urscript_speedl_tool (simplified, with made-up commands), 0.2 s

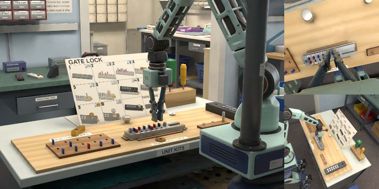R 57 441 1511, 0 100 0, 86 0 51, 13. Base. Camera 1395, 0 23 97, 100 0 0

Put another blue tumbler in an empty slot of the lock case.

speedl(in_tool([-0.003, -0.149, -0.045, 0.01, 0.01, 0.00]), a=5)
rq_move(212)
set_base([0.000, 0.000, 0.00])
